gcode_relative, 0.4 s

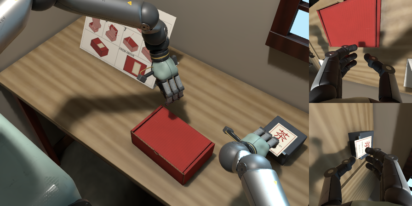R 664 -264 137, 76 -10 -64, 64 -8 77, 24, tips 0 -22 145, 23 20 147, 0 20 147, -23 20 147. L 621 67 162, -8 -34 -94, 24 91 -35, 16, tips 0 18 145, 23 -16 147, 0 -16 147, -23 -16 147. Base. Camera 66 -349 990, 47 41 -78, 65 -76 -1

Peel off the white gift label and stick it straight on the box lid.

T1 G91 G1 X1.8 Y0.4 Z-7.2 A-0.4 B-3.6 C-0.2 S21.6
T1 M100 (thumb) 0.0 1.0 -0.5
T1 M100 (index) 0.0 -1.4 -0.6
T1 M100 (ring) 0.0 -1.4 -0.6
T2 G91 G1 X-0.1 Y0.1 Z-0.4
